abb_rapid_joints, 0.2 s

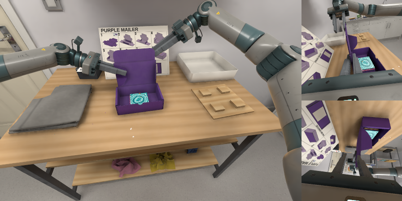R joints 93 37 -75 66 -47 77 -56, 736 -129 223, 1 83 -56, -100 3 4, 42. L joints 96 37 -100 80 -18 50 -79, 695 29 150, -3 -93 -37, -100 3 0, 9. Torso joints 531. Base. Camera 139 -13 462, 73 -11 -68, -16 -99 0
T_ROB_R: MoveAbsJ [93.4,36.7,-74.6,66.0,-47.0,77.0,-56.1], vmax, fine, tool0;
T_ROB_R: g_MoveTo 41.8;
T_ROB_L: MoveAbsJ [96.4,37.0,-100.5,80.5,-17.8,50.2,-78.8], vmax, fine, tool0;
T_ROB_L: g_MoveTo 9.0;
Set_torso [530.6];
Set_base [0.0,0.0,0.0];

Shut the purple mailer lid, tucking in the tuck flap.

T_ROB_R: MoveAbsJ [95.9,30.6,-75.8,64.8,-47.1,75.6,-49.1], vmax, fine, tool0;
T_ROB_L: MoveAbsJ [96.5,36.9,-100.5,80.5,-17.8,50.3,-78.8], vmax, fine, tool0;
T_ROB_L: g_MoveTo 0.0;
